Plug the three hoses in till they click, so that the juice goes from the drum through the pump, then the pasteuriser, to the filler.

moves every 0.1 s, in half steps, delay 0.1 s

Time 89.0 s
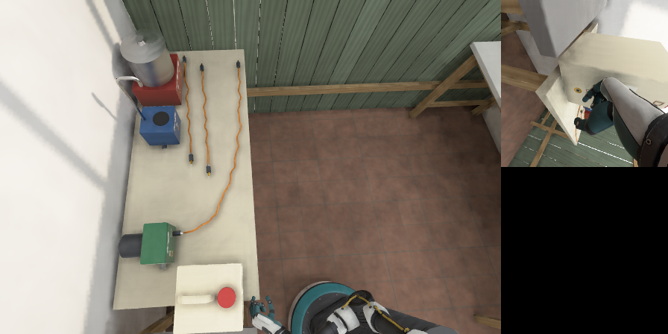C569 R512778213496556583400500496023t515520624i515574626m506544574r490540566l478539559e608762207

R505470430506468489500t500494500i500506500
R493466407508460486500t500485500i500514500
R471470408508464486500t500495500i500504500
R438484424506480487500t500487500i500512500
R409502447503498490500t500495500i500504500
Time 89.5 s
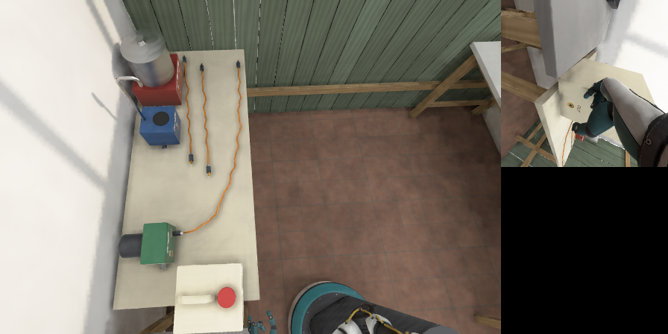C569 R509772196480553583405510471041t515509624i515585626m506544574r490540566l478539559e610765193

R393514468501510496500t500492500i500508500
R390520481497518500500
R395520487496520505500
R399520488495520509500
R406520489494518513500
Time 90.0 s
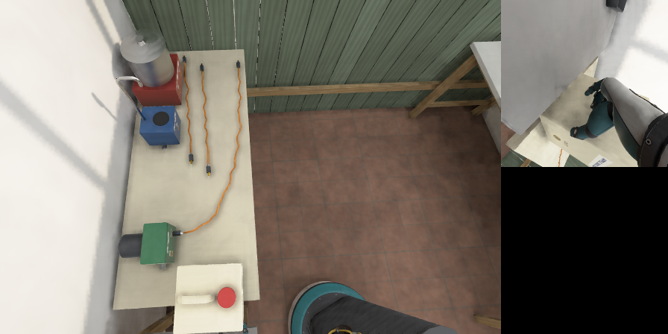C569 R482776188490553584403514480053t515500624i515594626m506544575r490540566l478539559e583759178

R414518492494516513500
R424514493494514513500
R433512495496512515500
R451510497497510513500
R478504498
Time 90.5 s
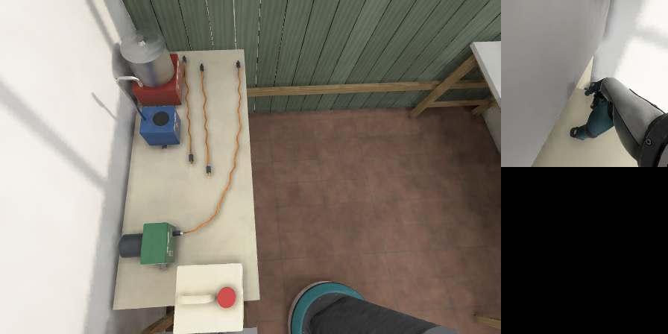C569 R460781185497555583400503494054t515500624i515594626m506544575r490540566l478539559e561744169

hold
hold
hold
hold
R501496521
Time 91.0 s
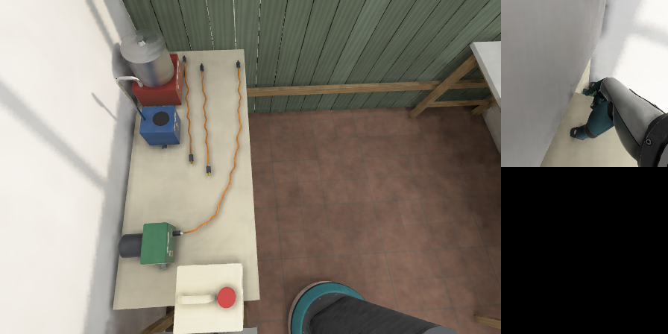C569 R457782185497556583400500496054t515500624i515594626m506544575r490540566l478539559e558740167

R500496541
R501496550500506500500
R501494544500512500500
R501494544501516498500
R499498558501518498500
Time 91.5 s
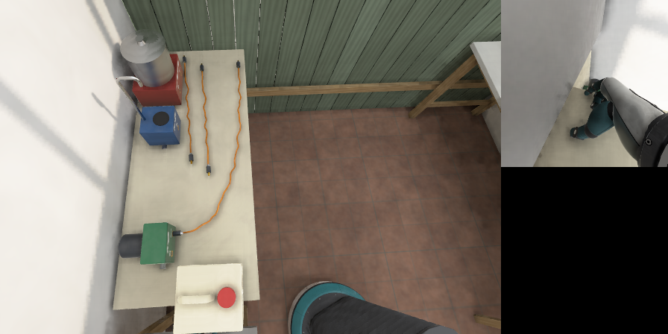C569 R456782191498557582400500498054t515500624i518593626m506544575r490540566l478539559e557740171

R499500571503522500500i497501499
R503502579503524500500i495499499
R506502585503526500500i493497500
R511502588504526498500t494500500
R522500587504522498500t492500500i491491501
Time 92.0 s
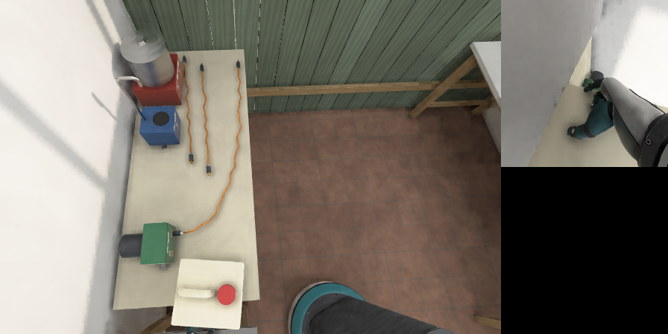C569 R454781198507558581400499510058t521499624i522601624m506544575r490540566l478539559e551734172

R534500586504516498500t488500500i490487502
R545502582504512498500t486498499i490483502
R550500568t484496499i492482502
R548498559t484495498i494482501
R537496556t485494498i496485501
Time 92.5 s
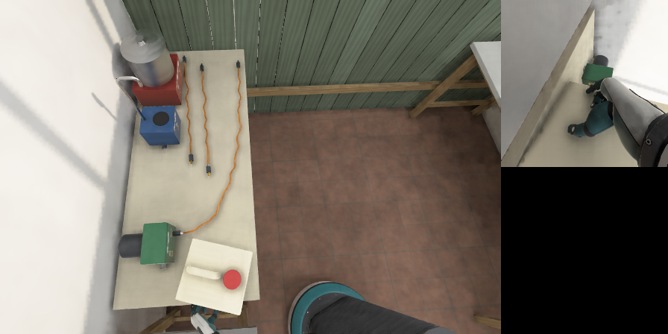C569 R460782212516558580402500520052t520503625i514598625m506544575r490540566l478539559e554739180

R531496558t485494498i497487501
R525496558i498488501
R521496550t486495498i499489501
R516496531t486497498
R509496505i500491501
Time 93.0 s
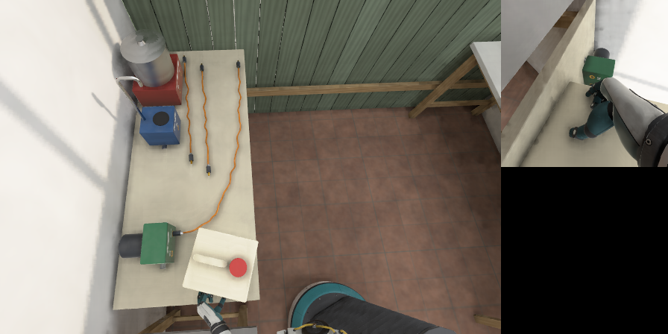C569 R464782220516557580402500520054t516498624i512592625m506544575r490540566l478539559e559744187

R504496483i500492501
R501496483t491500499i501496501
Rt497501500i502506500
R501496493t508502501i502509499
Rt511503502i502509499
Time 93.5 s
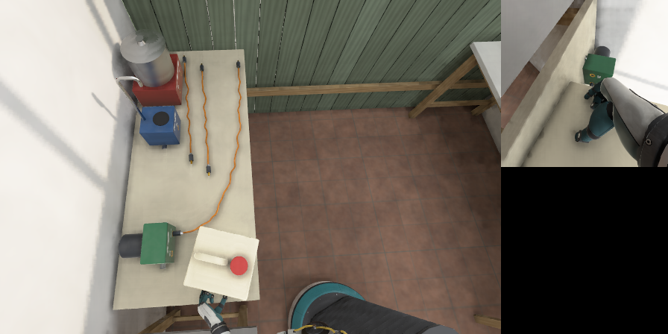C569 R465782219518556581402500521053t503497623i513585627m506544575r490540566l478539559e558742185

Rt510502501
hold
R518496497
R542496493
R560496489
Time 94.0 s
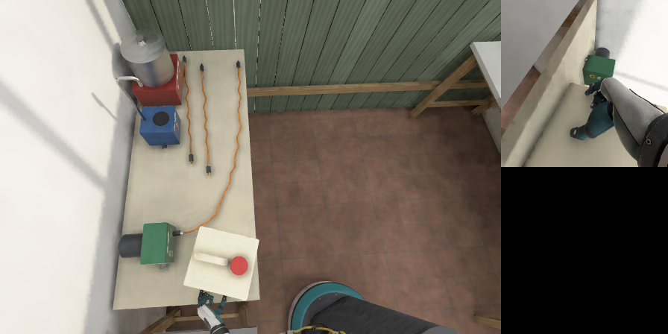C569 R465782218518556581402500521054t515499624i515594626m506544575r490540566l478539559e559743185

R563496492
R552496506502500501500
R536496526502496501500
R523496542500490500500
R524498550501486498500
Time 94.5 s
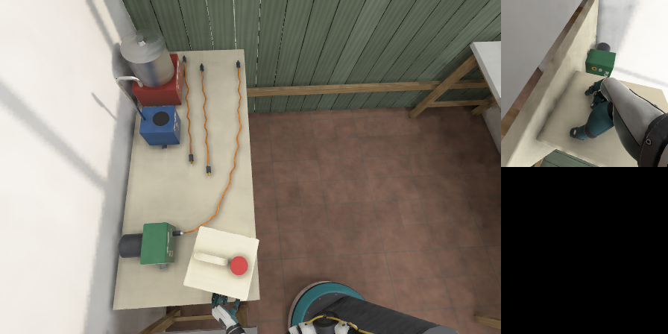C569 R478782218515556581402499519055t518499624i515594626m506544575r490540566l478539559e572753192

R531506563503484497500t492501501
R534508576504484498500t489501501
R534508586504482498500
R530508588504482498500t482501500i497497500
R523506577505484497500t483502500i497496500
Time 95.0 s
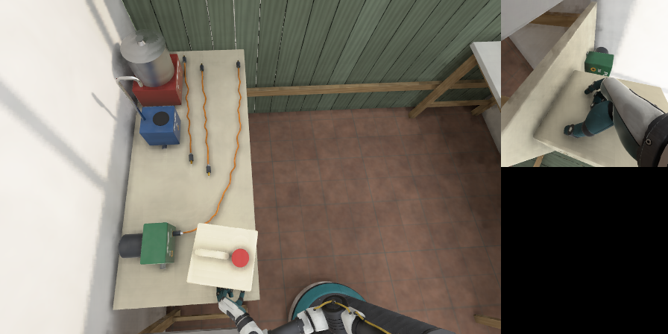C569 R483781226504558582400499506057t527499625i518597625m506544575r490540566l478539559e582755208

R519504566505486497500t489508500i498490501m500500498r500500498l500500499
R516502559504486498500t493515501i499484502m500500497r500500497l501500497
R516500557503486497500t495516501i500484502m500500497
R515502561503486497500t494513501i499488501m500500497r500500497l501501497
R513504570504484498500t491508500i498493500m500500497r500500497l501500498
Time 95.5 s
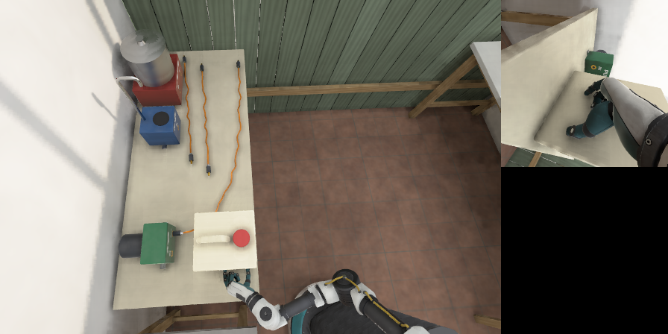C569 R487781239491557582401498490053t524500625i517592626m506544572r490540564l479539557e591749228

R513506580506484499500t488505501i497497500m500500497l500500498
R510506587507484498500t486503501i497498500m500500497r500500497l500500498
R505506583507486498500t486501501i497499500r499501498l500501499
R503504577508486499500m500500499r499501500l500501500
R501502570507486501500t489499500i498500500m500500502r500501502l500500502
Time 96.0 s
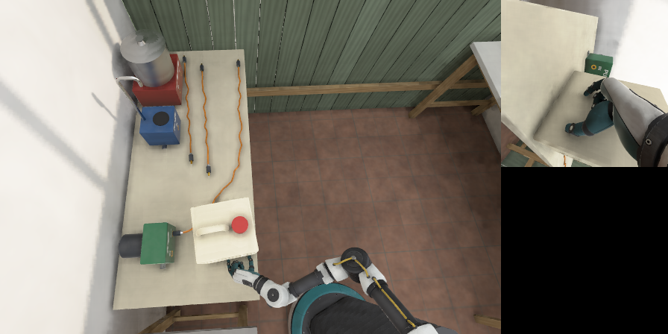C569 R490781251478556580403499474050t526503625i517591626m507544567r490540560l479540554e596733247

R499500568507488501500i498501500m500500503r500500502
R496498569508488499500r500500502l500499502
R494498572508488499500m500500502r500500502
R491498575507488501500t490500500i498503500m500500502r500500502l500500502
R488496575507488501500
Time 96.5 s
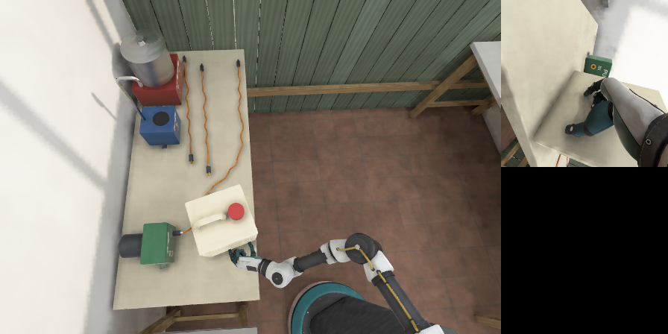C569 R490781263465553577409499459051t526501625i517590626m506544570r490541562l478539556e593713258

R484496574507490501500
R477494574507494501500t490502500i498501499
R474494574507498501500t490506501i498496500m500500499r500500499l501500499
R471492571506502502500t490509500i498494500m500500497r500500497l501501498
R475492560506504502500t491506500i498496500
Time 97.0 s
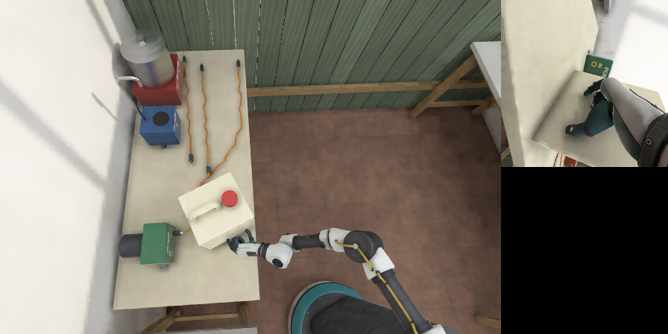C569 R487782275456551574414499449052t525501625i517591626m506544572r490541564l478540558e589706259

Rt491504500i497498500m500500497r500500497l500500498
R496492515t493500500i498499500r500501498l500500498
R507492495i498500500r500500499l500500499
R511492483t495498500i498500500m500500501r500500501l500500501
R517492473t498498500i499501500m500500502r500500502
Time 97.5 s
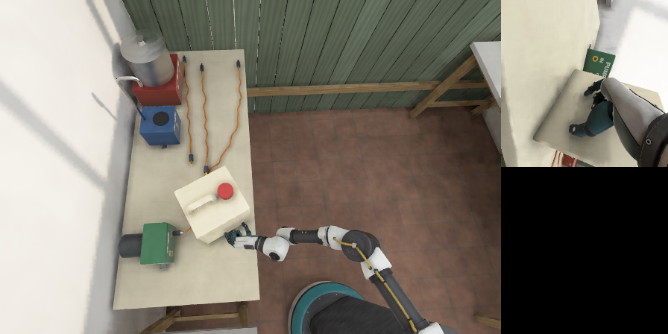C569 R485782281456549575414500450048t517504625i516591626m507544568r490541560l479540554e589707259

R517492475t499496500i499503500m500500506r500499505l500499504
R510492485i500503500r500499505l501498503
Rr500499503l501499503
Rr500500502
hold
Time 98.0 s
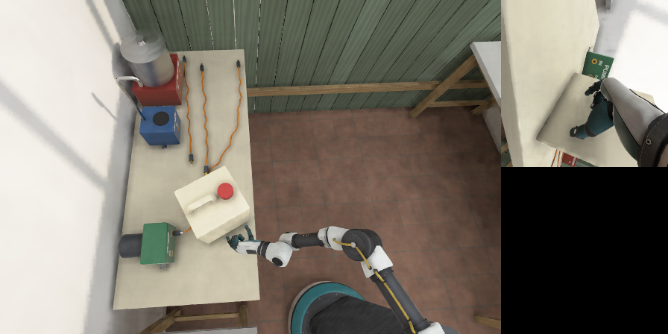C569 R487781276456549576413500450054t515500625i515594626m507544574r490540565l479539559e588704260

hold
hold
R501492496
hold
hold
hold
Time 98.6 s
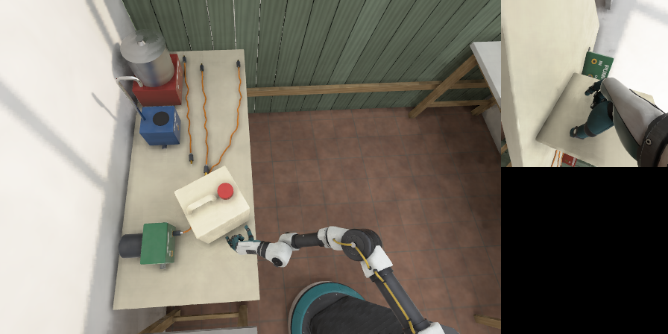C569 R487781276457549576413500450054t515500625i515594626m507544574r490540566l479539559e588703260

B496500500
B485501500
R504492498 B470503500
B457504500
B448505500
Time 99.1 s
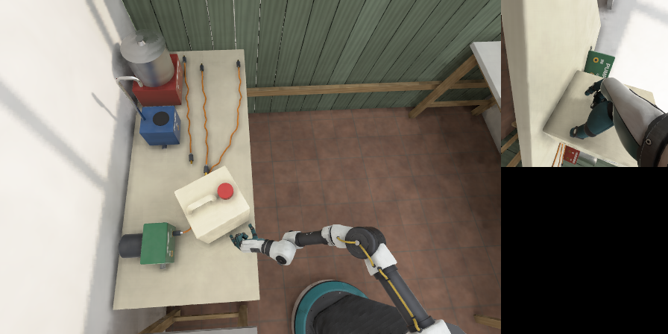C569 R494782279457549576413500450054t515500625i515594626m507544574r490540566l479539559e594703262

B445505499
B447505499
B455504500
B467503500
B482501500
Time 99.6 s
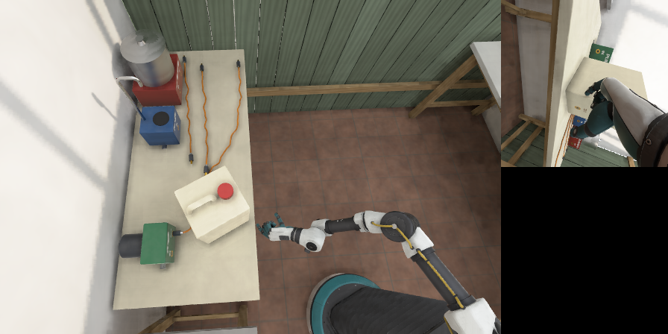C569 R522780291456549576413499450054t515500625i515594626m507544574r490540566l479539559e620703273

hold
B500497500
B499493500
B497490501
B495487501
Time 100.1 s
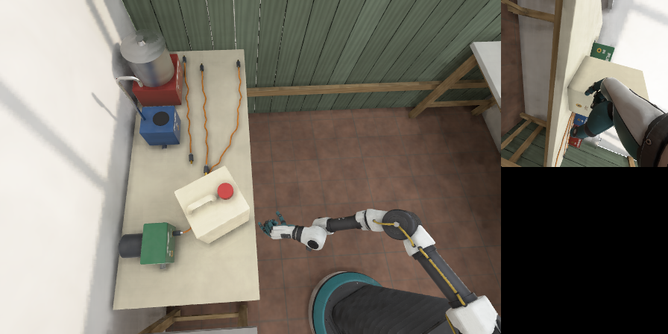C569 R522781293457549576413500450054t515500625i515594626m507544574r490540566l479539559e624704276

B493484501
B492481502
B492478503
B492475502
B490473502
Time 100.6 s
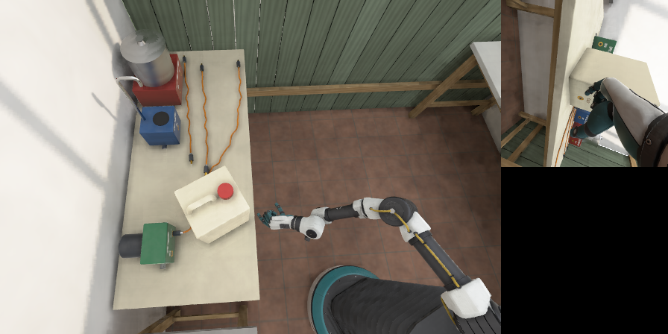C569 R521781303456549576414500450054t515500625i515594626m507544574r490540566l479539559e622703286

B489471503
B488468503
B488467503
B487465503
B487464503
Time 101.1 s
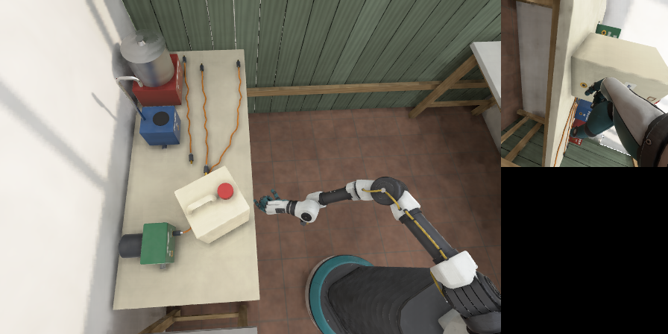C569 R517781320455549575414500449054t515500625i515594626m507544574r490540566l479539559e619703303

B486462503
B486462503
B486462503
B486461504
B486461504
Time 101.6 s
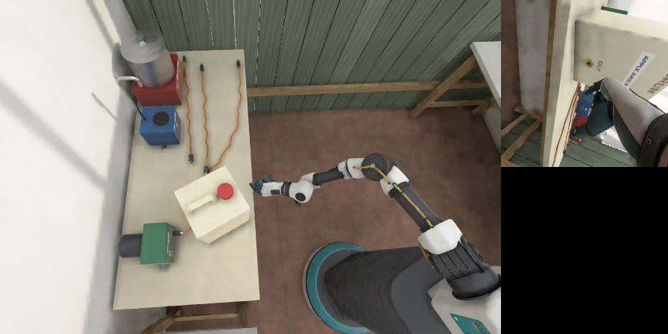C569 R512781340454549574415500448054t515500625i515594626m507544574r490540566l479539559e614703324

B486462503
B486462503
B487463503
B487465503
B487467503
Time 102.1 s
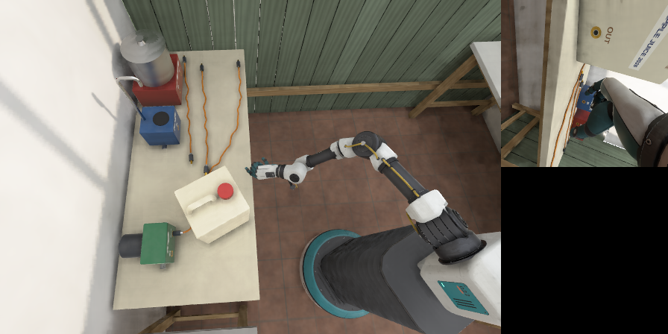C569 R507781360453549574415500447054t515500625i515594626m507544574r490540566l479539559e609703345

B488468503
B489470503
B490472502
B491475502
B492478502
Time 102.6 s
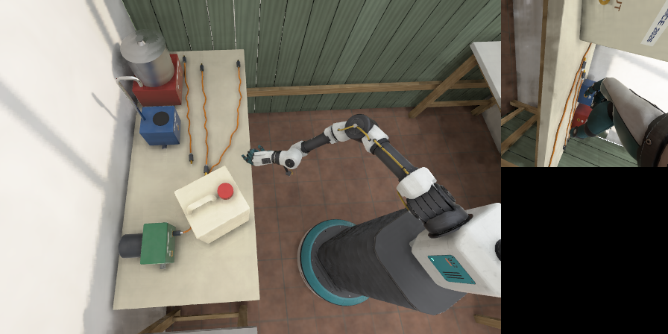C569 R502781376453549573416500446054t515500625i515594626m507544574r490540566l479539559e604703363

B493480502
B494483501
B495487501
B496490501
B497493501
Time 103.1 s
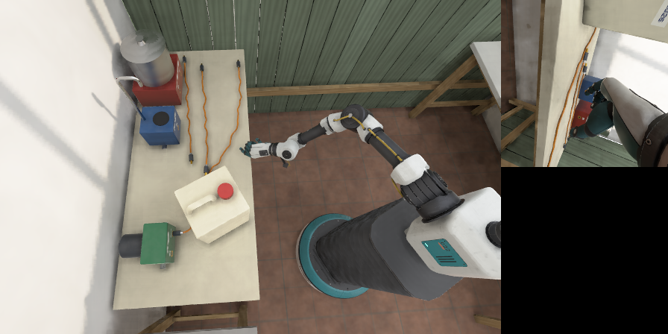C569 R500781385452549573416500445054t515500625i515594626m507544574r490540566l479539559e602703373

hold
B500498501
B500493504
B500486509
B501480514
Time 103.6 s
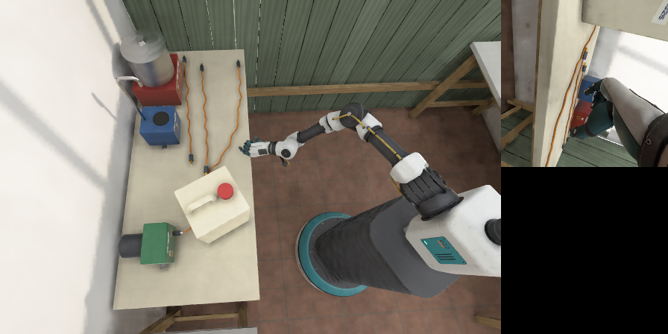C569 R498780385451548573417500445054t515500625i515594626m507544574r490540566l479539559e600703376

B501473518
B500467521
B500463524
B501461527
B502458528
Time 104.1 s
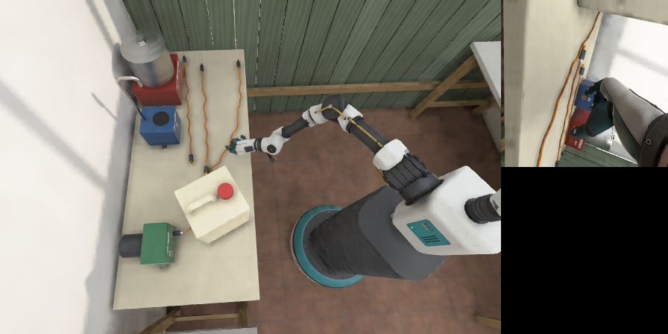C569 R479781387446549569421500438054t515500625i515594626m507544574r490540566l479539559e584704384

B501457528
B501458528
B501459528
B501463525
B501466522
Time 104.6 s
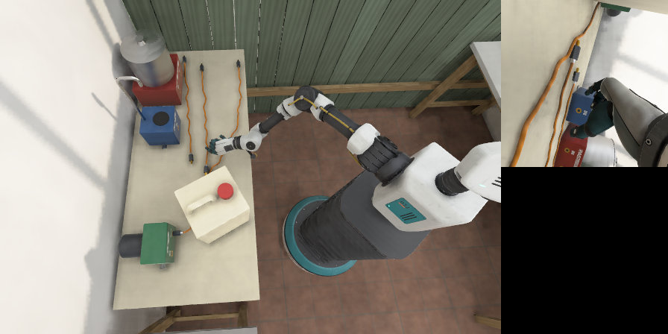C569 R454781386439549562428500430054t515500625i515594626m507544574r490540566l479539559e558703394

B501471519
B500478515
B500485511
B500491506
hold
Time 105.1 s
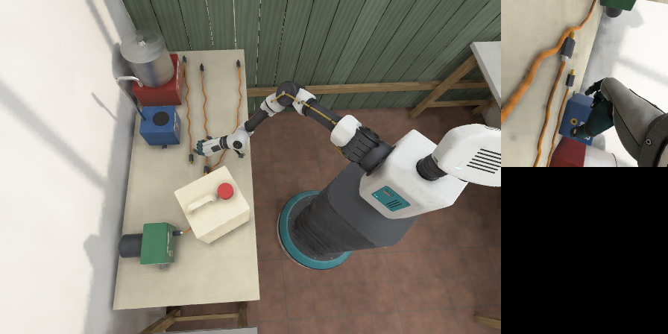C569 R440781384435549559433500426054t515500625i515594626m507544574r490540566l479539559e542703399

hold
hold
hold
hold
R498492493492506494500t500502500i500497500
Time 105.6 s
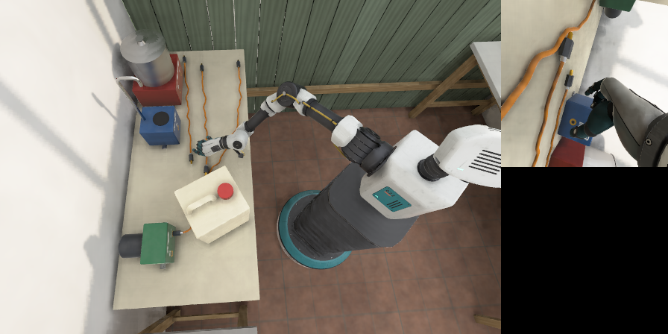C569 R440781384435549559433500426054t515500625i515594626m507544574r490540566l479539559e541703400

R498490486487514487500t500509500i500490500
R499492482483518483500i500490500
R499496482478520480500t500509499i500490499
R499498482473520479500t500508499i500490499
R501500480472520477500t500509500i500489500e492500494
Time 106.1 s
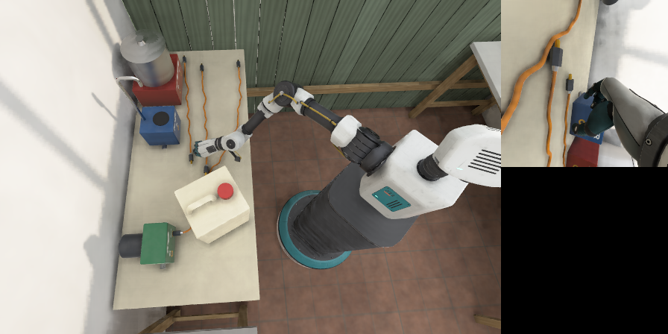C569 R440782381451566558423499436038t515510625i515582625m507544574r490540566l479539559e538700398

R502500481472520477500t500510500i500495500e498508496
R504500483471520479500t500503500i500496500
R504500485471522479500t500502500
R503498487472522480500t500502500i500496500
R506498487471522482500t501515497i501485497m500500498r500500498l500500498
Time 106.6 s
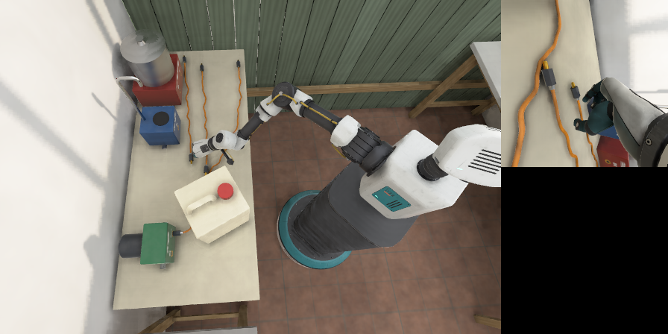C569 R440784376477587544412501452025t515518624i515573625m507544574r490540566l479539559e536701396

R506496487471522482500t500506499i500494499m500499500r500500499l500501500
R506496487471520479500t500499500i500504500m500500501l500500501
R506496487469520481500i499509502r500500501l500500501
R508496486468518482500
R508494486467518481500
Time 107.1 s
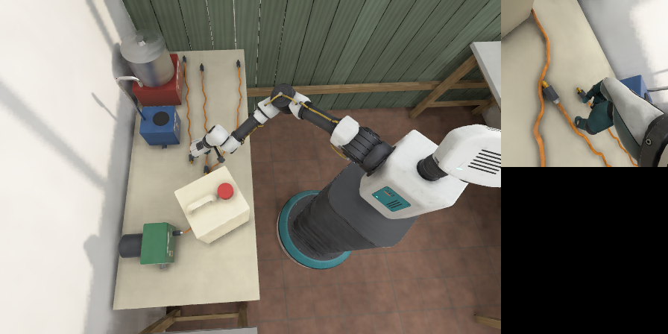C569 R441785372500598520405506469021t515522624i515572625m507544574r490540566l479539560e535702394

R508494486464520481500
R510498488461520484500
R512500492460522483500
R511500493458522485500
R512502492457522486500
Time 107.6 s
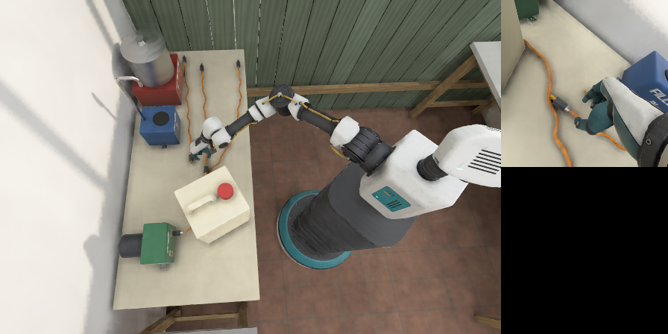C569 R443786367516597483402513483022t515521624i515572626m507544574r490540566l479539560e533702393

R512502489459522487500
R511500486459522487500
R510498485460520489500
R507496485464518494500
R506494487470514496500
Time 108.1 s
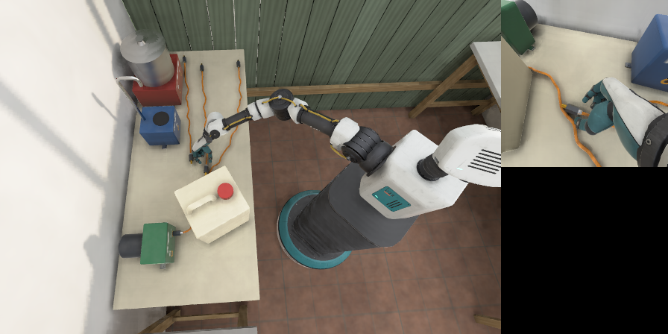C569 R445787363519582446402520496022t515521624i515572626m507544574r490540566l479539560e533707391

R505494491481508498500
hold
hold
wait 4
R506496499
hold
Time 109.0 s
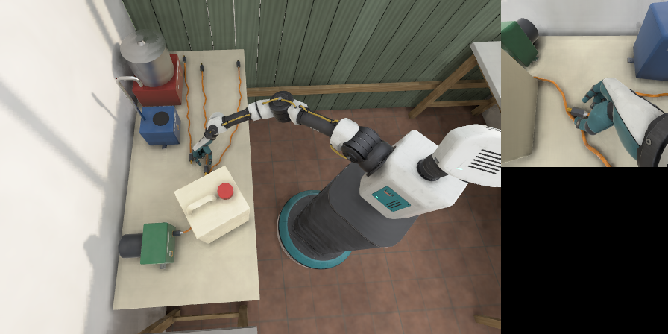C569 R445786361517575436402521498022t515521624i515572626m507544574r490540566l479539560e533709390

hold
R505494497
hold
R504496498
R505510491
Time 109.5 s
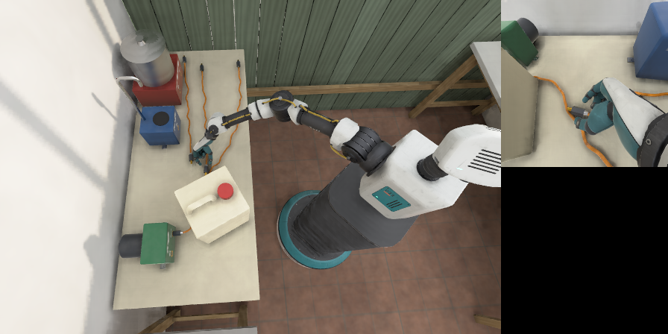C569 R445786361517575436402521499022t515521624i515572626m507544574r490540566l479539560e533708390

R505526484
R506534487
R502532494
R504526498
R505518497
